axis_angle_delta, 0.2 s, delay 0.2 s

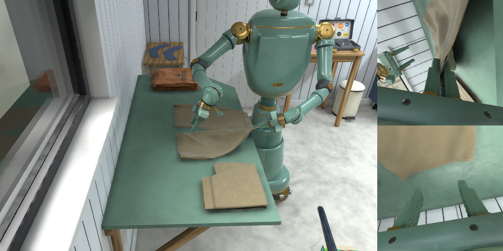R 486 -511 157, 1 -45 -89, 100 1 0, 57. L 419 -170 97, 2 -94 -34, 49 30 -82, 3. Base. Camera 1820 -555 1039, -83 1 -55, 1 100 0

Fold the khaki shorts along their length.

right position: 2.6 -2.2 -2.9; rotation: -0.61 -0.54 0.58 0.9; gripper: 6.1
left position: -3.1 -0.8 3.2; rotation: -0.01 -0.94 -0.35 14.1; gripper: 0.0
base: 0.0 0.0 0.0
